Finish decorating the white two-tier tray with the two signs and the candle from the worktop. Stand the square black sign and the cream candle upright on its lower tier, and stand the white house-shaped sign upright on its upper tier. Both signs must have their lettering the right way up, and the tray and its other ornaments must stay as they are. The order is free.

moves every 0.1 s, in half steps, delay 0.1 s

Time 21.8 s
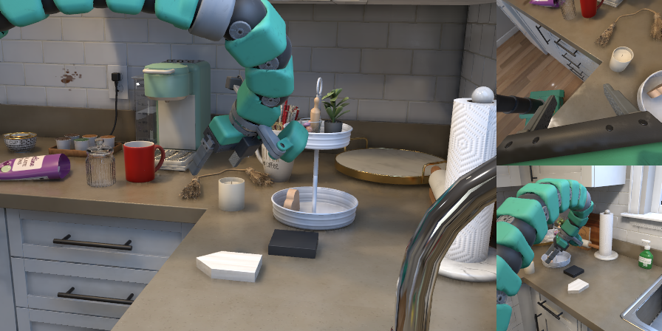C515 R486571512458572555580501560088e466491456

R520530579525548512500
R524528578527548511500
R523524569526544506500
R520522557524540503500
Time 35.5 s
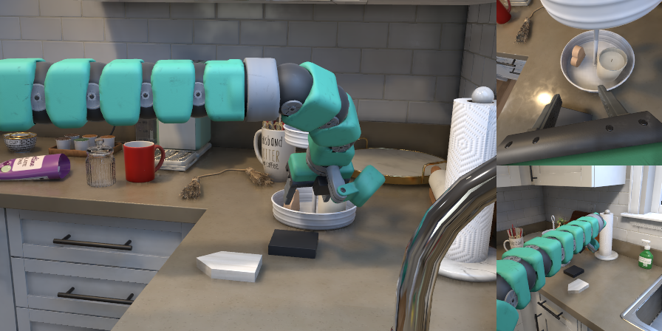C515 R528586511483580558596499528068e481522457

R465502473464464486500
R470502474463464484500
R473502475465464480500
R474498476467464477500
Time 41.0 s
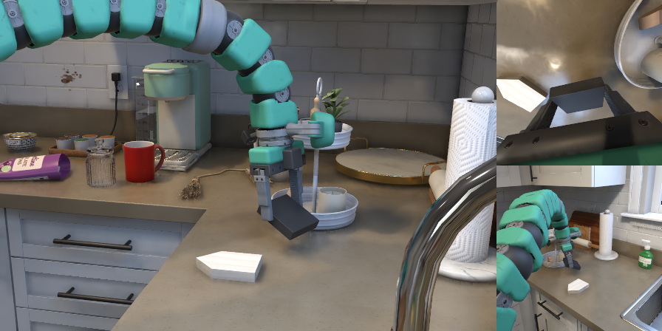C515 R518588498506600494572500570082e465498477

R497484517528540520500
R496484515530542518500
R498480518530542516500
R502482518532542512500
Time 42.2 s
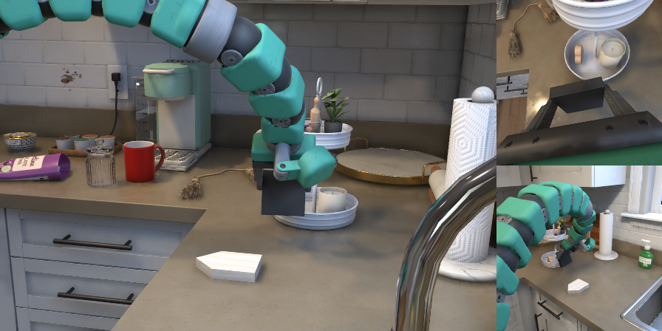C515 R520578510512576564598500482082e464493451

R508478509529538490500
R513482515526536489500
R516488528522530490500
R522502536514520493500e495528521
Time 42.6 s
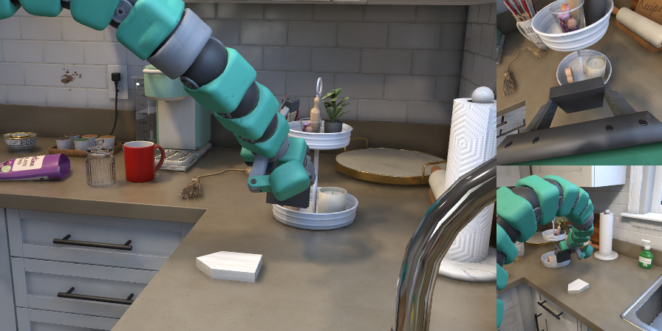C515 R522574514536558573589500455082e457497445

R527510540507510495500e507526542
R521508534
R512500518
hold
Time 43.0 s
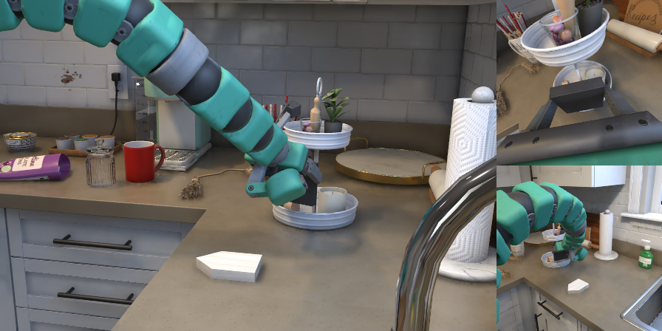C515 R527576521543554572586501449082e458501452

hold
hold
hold
R505500514
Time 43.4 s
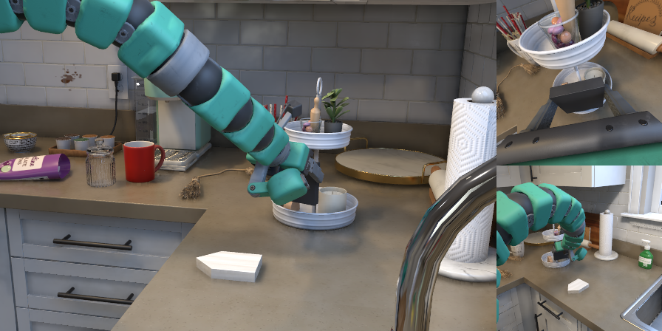C515 R527576521543554572586500449082e458501452

R514504527
R517516532499500498500
R515526526
R510536518
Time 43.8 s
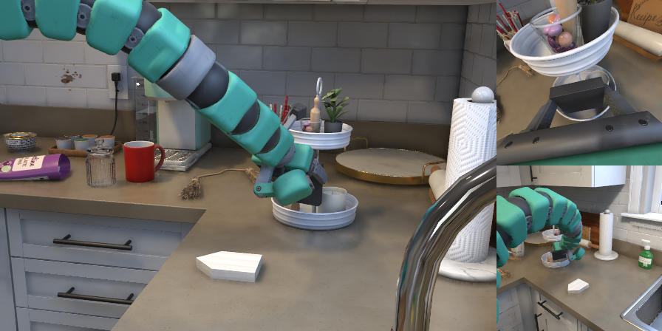C515 R531580528542554572586500450082e461506460

R503538505
R499532498
R499526498
R500520500
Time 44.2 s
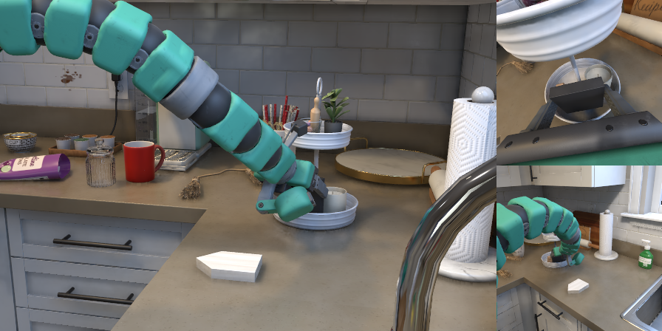C515 R531588529543554573586500449082e461513462

R501512497
hold
R499498498
hold
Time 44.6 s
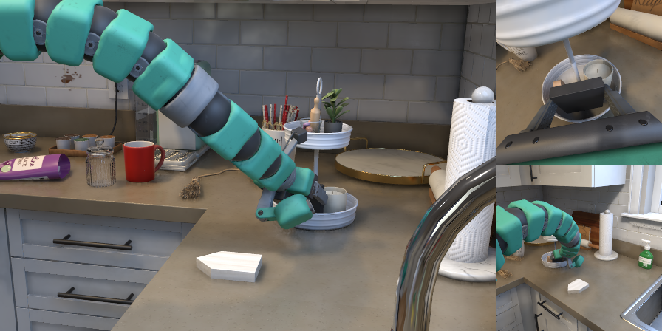C515 R531589528543554573586500449082e461514463

hold
R500498500497500499524
hold
hold
hold
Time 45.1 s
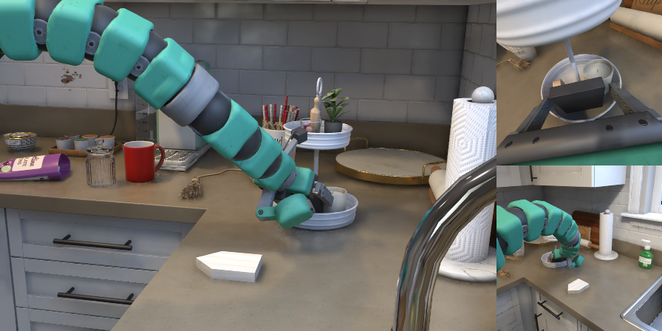C515 R531590529543555572586499449106e461514463

hold
hold
R488484482501500502500
R477470463
R468458447498496501500
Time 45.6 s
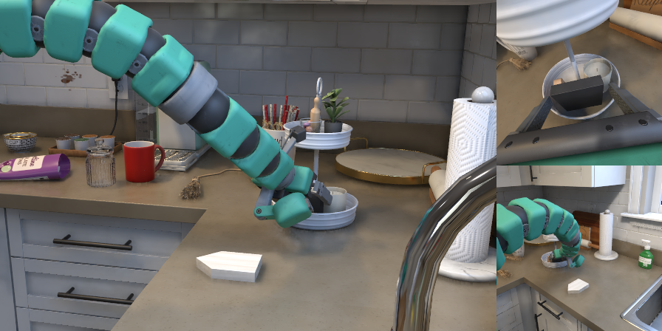C515 R529587524544554572586500448106e460511458

R459460443495490503500
R459470451488476508500
R457492459479460512500
R461508464472454512500
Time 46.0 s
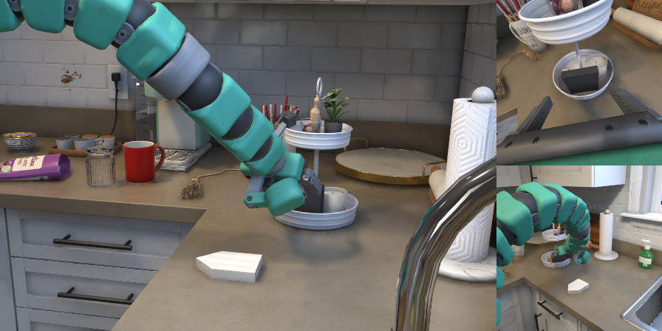C515 R521581514530562572593499462106e461499448

R457508462469452512500
R455510463470454509500
R461510461470454506500
R463508460469454504500
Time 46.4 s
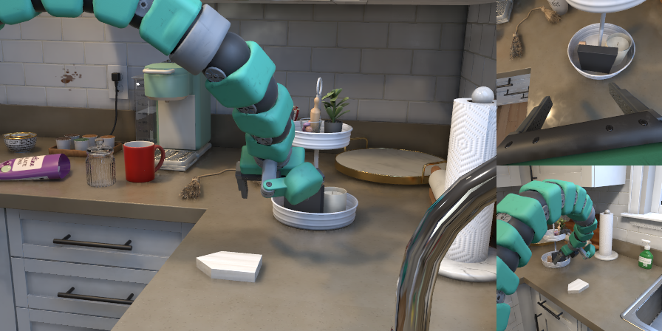C515 R513583506503579561600499496106e466494451

R463508460468454500500
R466504461471456496500
R466504461469456494500
R470504460470456492500
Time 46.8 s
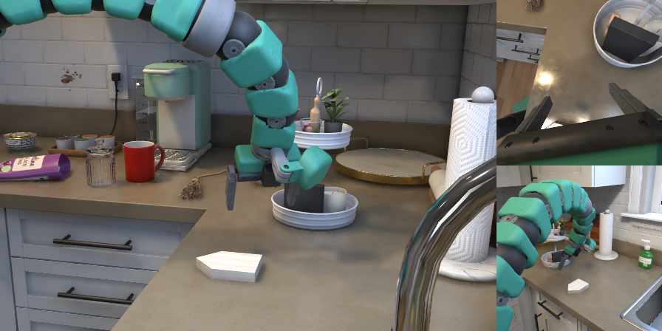C515 R506585497489591539596499530106e466491456

R468504461472454490500
R470502460474454486500
R472502459474456484500
R472504459473456482500
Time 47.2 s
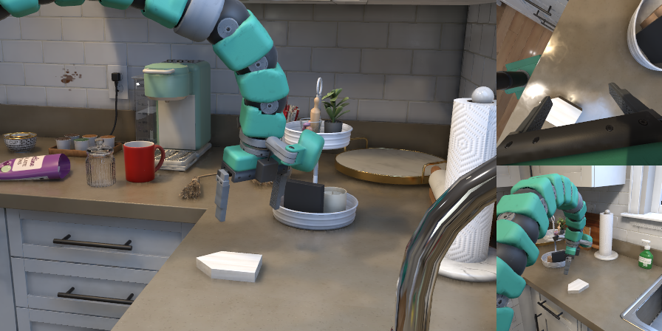C515 R500586488490598516580499560106e460486463

R474502462475456481500
R475498464478456479500
R475500464480456478500
R478500464482456474500
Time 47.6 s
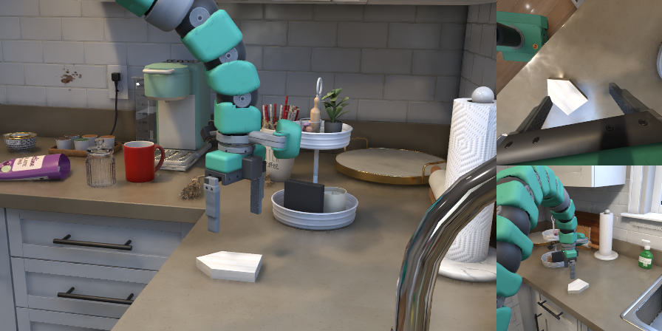C515 R495587480504600499556499583106e449480471

R479500466484456472500
R480498470486460476500
R481498476490466478500
R484500480493472483500
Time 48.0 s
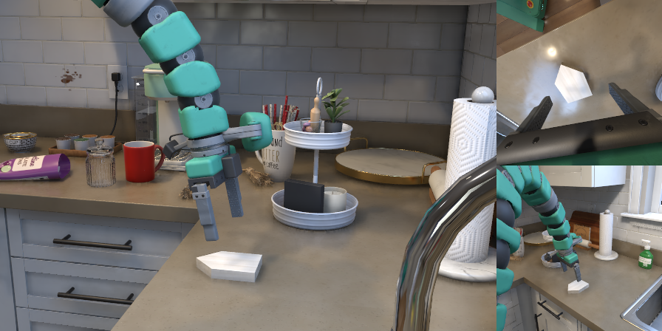C515 R491588474524597494529499596106e438477473

R490496485495480486500
R494498492497490492500
R498498497
hold
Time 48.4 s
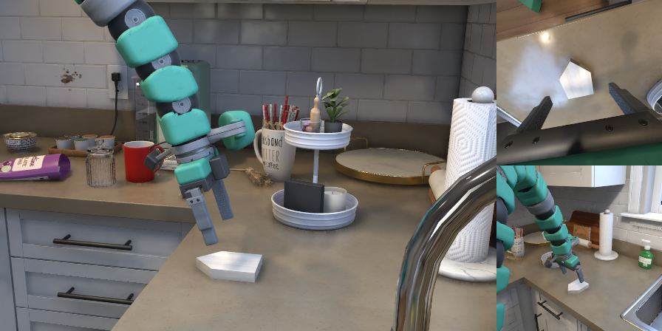C515 R490587472532595495519499598106e435476472

hold
R501518494498500501500
R505538489
R508548487498502501500
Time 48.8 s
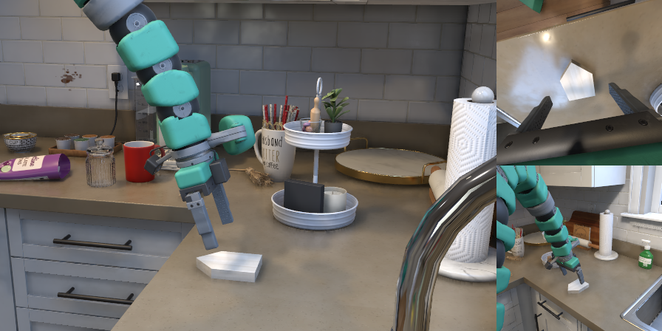C515 R490592471530595494519500598106e437479473

R509544489
R510540493
R508534497
R506524498
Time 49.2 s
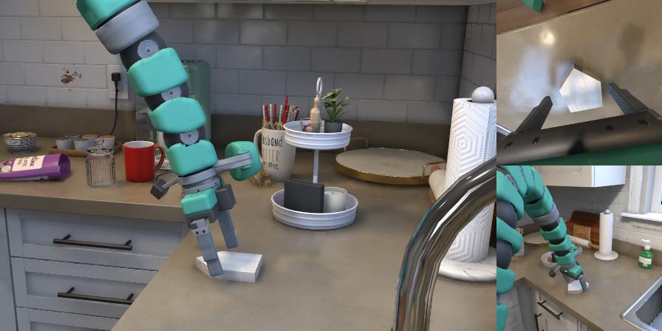C515 R492602469530595493520501598106e442487473

R505514497
R502506499
R500500500
hold
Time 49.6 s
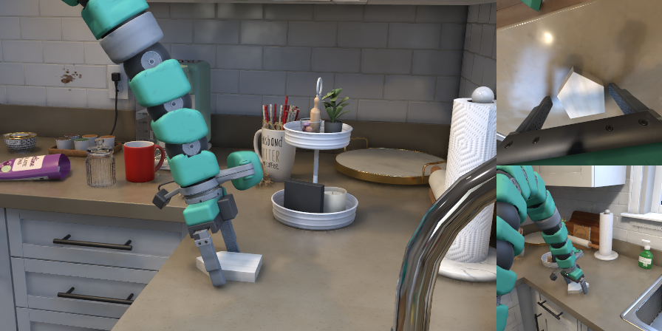C515 R493604469530595493520500598106e444489473

hold
R500500500500500500460
R500500500500500500460
R500500500500500500460
R499500498500500500460
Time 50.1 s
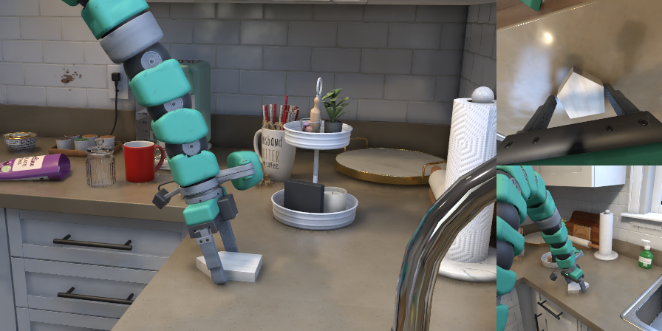C515 R493604469530595493520501598073e444489473

R499500498500500500490
R499500498500500500490
R499500498500500500490
Re507498488
hold
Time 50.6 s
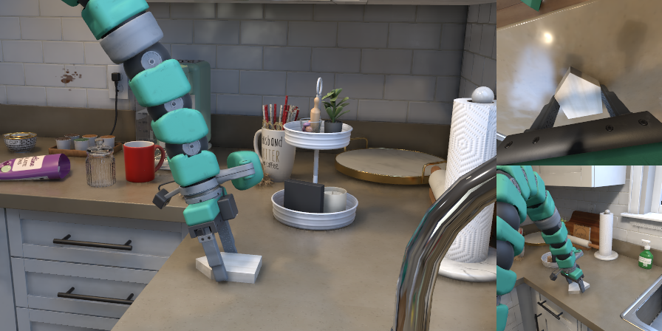C515 R493604469530595493520501598073e444489472

Re508500487
hold
Re508500487
hold
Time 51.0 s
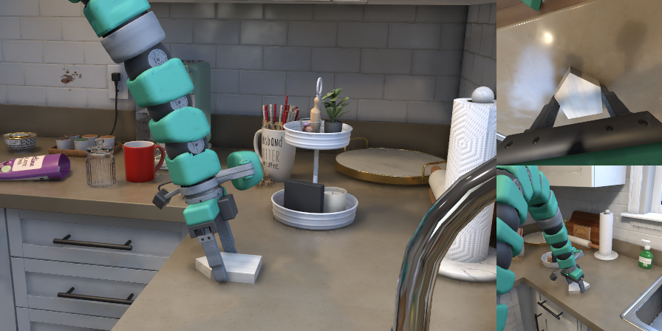C515 R493604469530595493520501598073e445488469

Re507500485
hold
R500496500e507500485
R501480502
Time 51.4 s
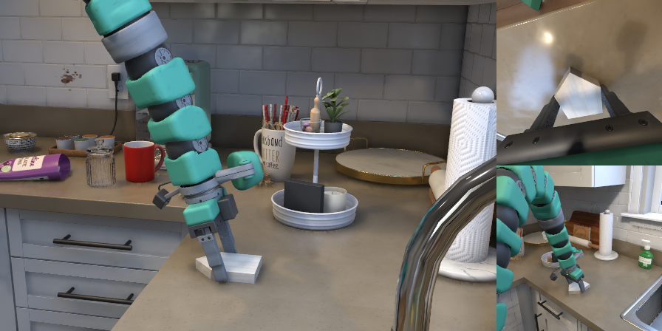C515 R493604469530595493520501598073e447488467

R501460502502496499500
R496442505501488502500
R492436506500478507500
R485452510501466512500
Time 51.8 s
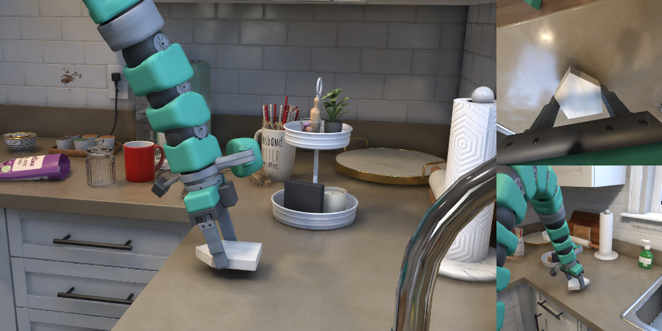C515 R493595470530595496514500599073e444479459

R481468515501458516500
R482474517498452518500
R481474518496450519500
R478476517496450519500
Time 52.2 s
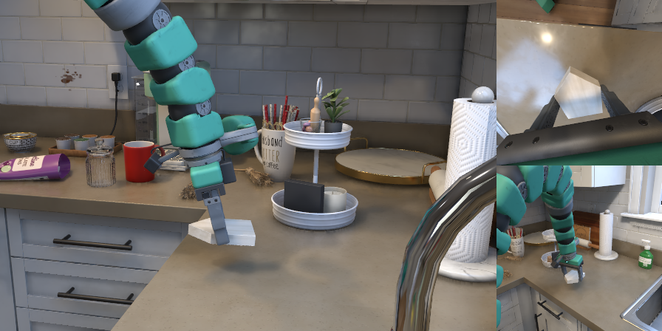C515 R489588473519598503480501598073e444478448

R481474518494452519500
R482476520491450518500
R486474522488450518500
R485474525485450517500
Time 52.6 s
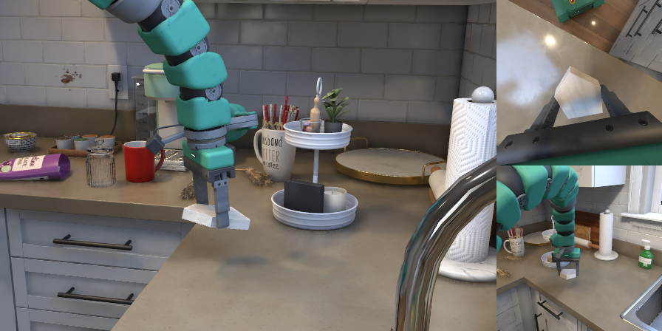C515 R486582477504600503446500584073e445478450

R489472527484450516500
R493472525483452514500
R496468527482452512500
R497468531481452511500
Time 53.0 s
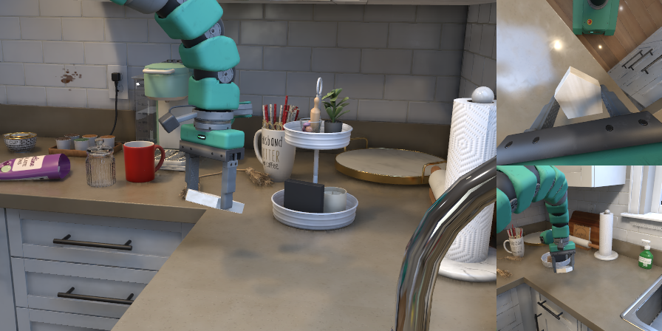C515 R484576482493599491419500559073e445477464

R500468532478450510500
R505468535477452509500
R509466538476454507500
R511466541473452504500
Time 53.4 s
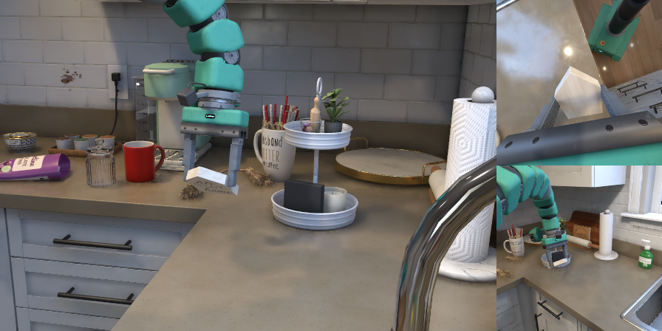C515 R485570489493596473404500526073e443477484

R515464543472452502500
R517464546471454500500
R522464550472454498500
R527462554471454496500
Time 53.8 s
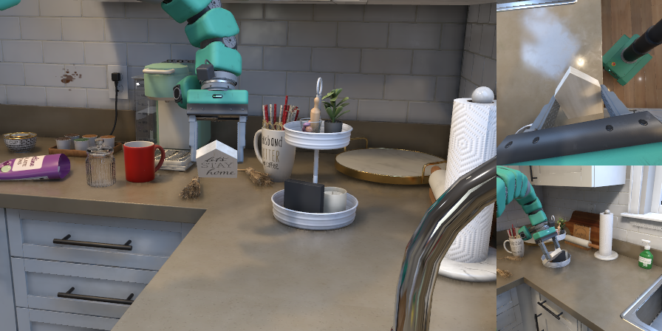C515 R489562499504588453400500491073e438480504

R530460555471456493500
R535460561472456490500
R540460565471456486500
R544458572471456483500
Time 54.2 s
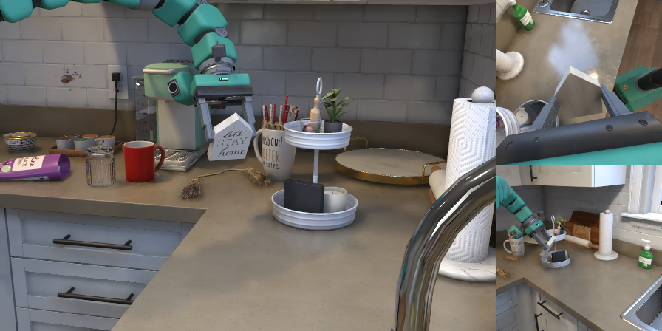C515 R496554512526576440409499459073e431485520

R549454578472456480500
R554454582473458478500
R558452589473460475500
R563452595475460471500
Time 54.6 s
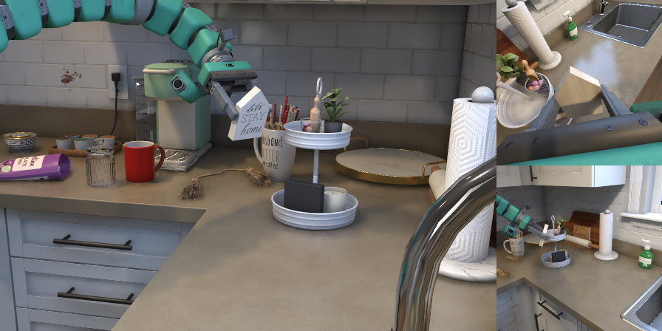C515 R507544529555557439426499433073e426498532

R565456591477462470500e493578539
R556468564483472478500e500572529
R548482538489480484500e510552515
R545486523493486486500e508554512
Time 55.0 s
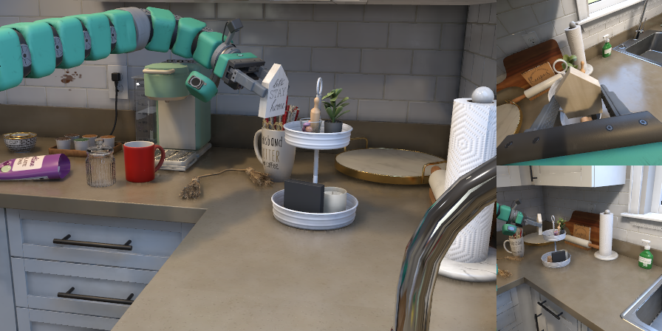C515 R519537546575538446442499419073e427514539

R540494509495490489500e517566510
R544502489497494492500e522546493
R539504478e521524485
R518500490e512508492
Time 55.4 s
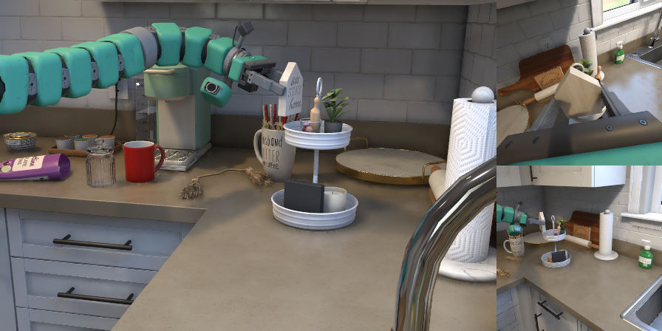C515 R528537546580532450447500415073e431524539

Re502504496
R499496498
hold
hold
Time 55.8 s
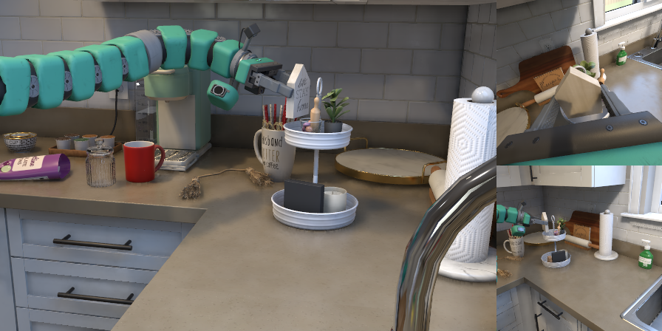C515 R529537545581532450447500415073e431524539

R505512494
R511526488e510514493
R512534489499502498500e510506493
R507532493e505500494
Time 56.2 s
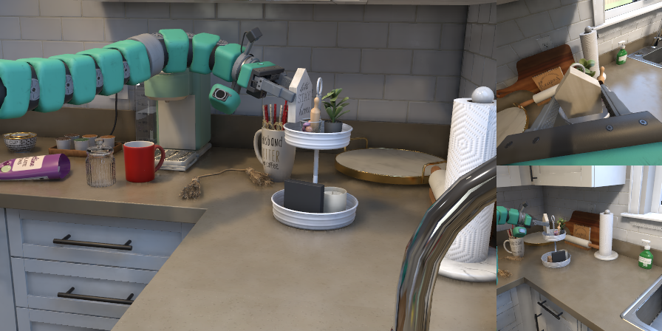C515 R531542544580531449447500415073e433526537

R502530496e503496498
R501530497
R497518499
R497508499
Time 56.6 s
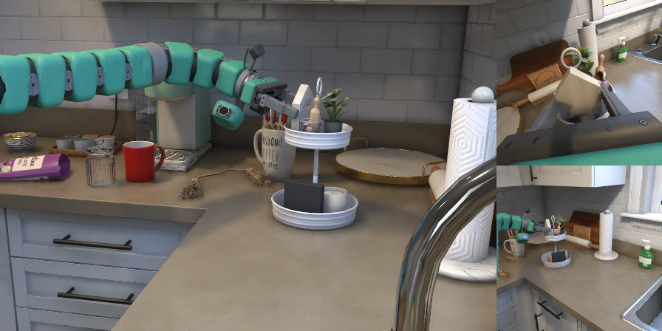C515 R532549543580531449447500416073e433527537

hold
R498502501
hold
hold
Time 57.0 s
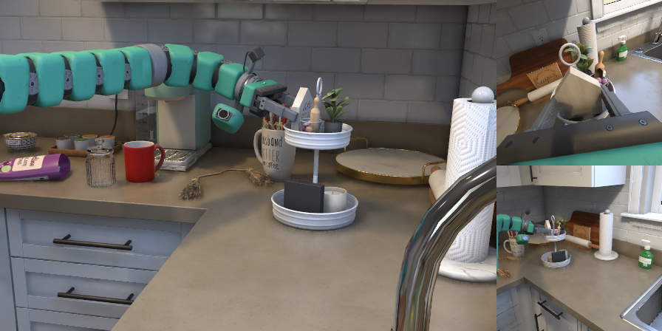C515 R532549543580531449446500416073e433527537

R500502500501500502537
hold
hold
hold
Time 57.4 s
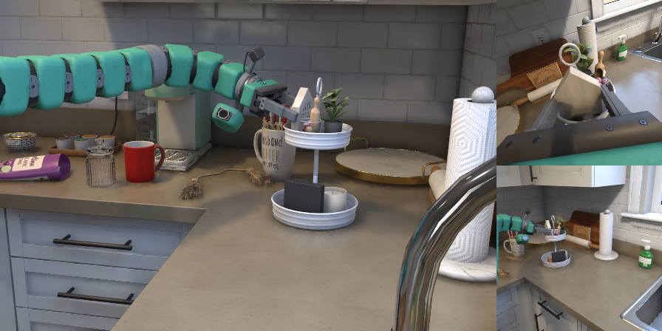C515 R532550543580531449446500416096e433528537

hold
R497496499
R494496502
R478488510
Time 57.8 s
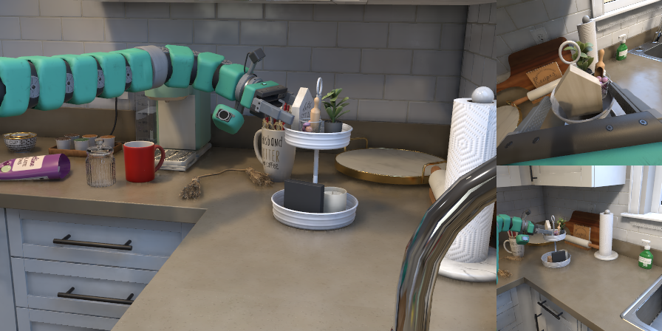C515 R532550543580532449446500416110e433527537

R461480522498500501500
R445472533
R438468537
R437456536
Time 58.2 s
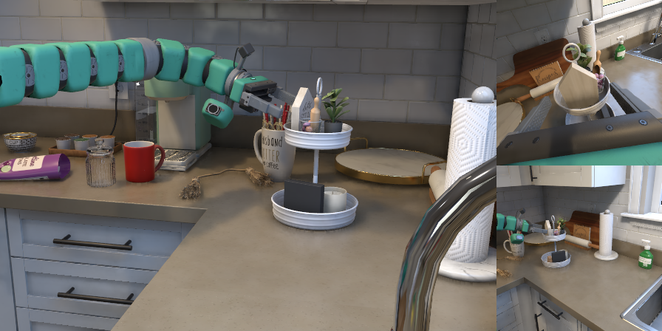C515 R523546549580531449447499415110e425520541

R441452534
R451460531
R464470522
R480484506
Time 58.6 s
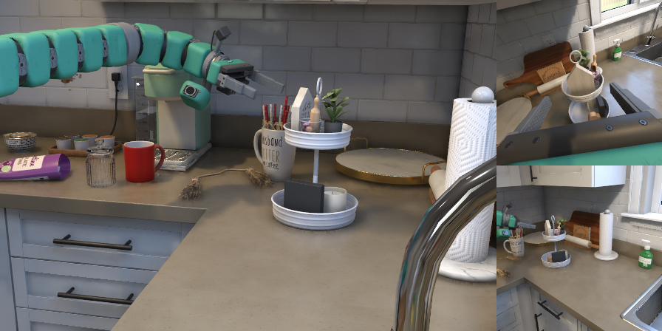C515 R511537556580532450447500415110e418516545

hold
hold
hold
hold
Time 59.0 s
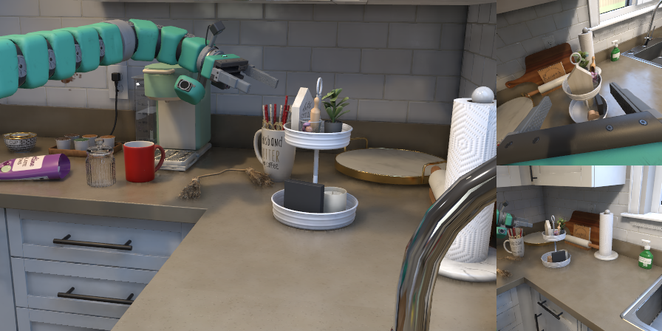C515 R510536557580532449446499416110e418516545

hold
hold
hold
hold
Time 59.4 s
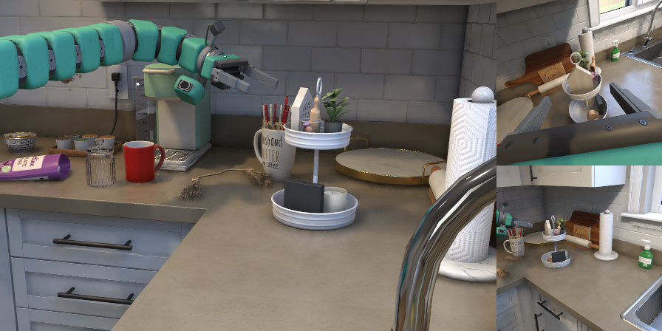C515 R510536557580532449446499416110e418516545

hold
hold
hold
hold
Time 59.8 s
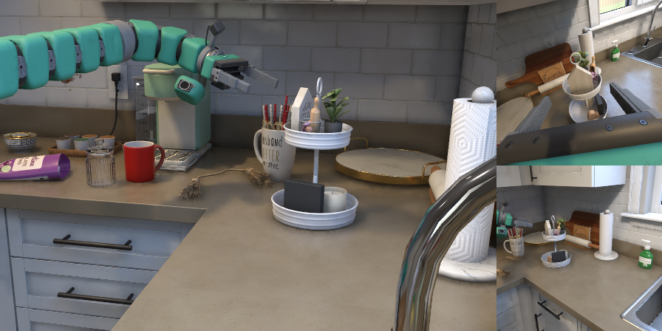C515 R510536557580532449446499416110e418516545

done
